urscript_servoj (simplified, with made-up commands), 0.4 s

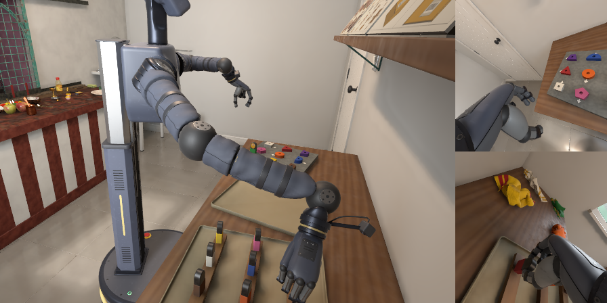R joints 55 61 -63 45 46 -88 100, 443 -711 74, -11 5 -99, -43 -90 0, 12, tips 15 28 124, 15 66 125, 6 44 72, -10 40 64, -21 39 57. L joints 52 82 -51 140 51 -87 78, 419 330 242, 0 0 -100, -92 -38 0, 51, tips 15 -13 124, 24 -79 125, 6 -80 125, -10 -40 66, -21 -39 60. Torso joints 703. Base. Camera 237 -1157 597, 7 92 -39, 100 -6 5
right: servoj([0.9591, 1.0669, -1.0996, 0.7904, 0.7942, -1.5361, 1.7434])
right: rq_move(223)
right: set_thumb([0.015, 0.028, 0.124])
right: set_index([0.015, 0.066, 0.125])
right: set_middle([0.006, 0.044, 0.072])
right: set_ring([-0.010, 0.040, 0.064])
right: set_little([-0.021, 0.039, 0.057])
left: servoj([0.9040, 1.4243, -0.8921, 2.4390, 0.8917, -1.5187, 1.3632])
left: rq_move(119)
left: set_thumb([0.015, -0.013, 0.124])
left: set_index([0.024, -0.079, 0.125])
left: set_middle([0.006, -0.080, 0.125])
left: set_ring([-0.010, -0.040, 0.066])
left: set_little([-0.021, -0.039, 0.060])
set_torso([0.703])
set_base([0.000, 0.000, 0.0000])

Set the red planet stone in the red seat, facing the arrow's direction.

right: servoj([0.9729, 1.0921, -1.0920, 0.8367, 0.7921, -1.5713, 1.7403])
right: rq_move(255)
right: set_thumb([0.016, 0.043, 0.119])
right: set_index([0.017, 0.051, 0.120])
right: set_middle([0.007, 0.044, 0.067])
right: set_ring([-0.010, 0.040, 0.060])
right: set_little([-0.020, 0.040, 0.055])
left: servoj([0.9034, 1.4258, -0.8921, 2.4393, 0.8917, -1.5171, 1.3633])
left: rq_move(118)
left: set_thumb([0.015, -0.014, 0.124])
left: set_index([0.024, -0.080, 0.125])
left: set_ring([-0.010, -0.040, 0.065])
